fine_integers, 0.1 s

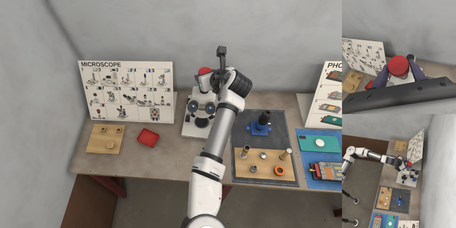R 897 181 326, 77 13 -63, 17 -99 0, 54. Base. Camera 391 339 924, 53 -1 -85, -16 -98 -8
89667,18123,32609,-27589,-2363,-13208,5359,0,0,0

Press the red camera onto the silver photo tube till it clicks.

89684,18120,32561,-27561,-2351,-13215,6440,3,13,0
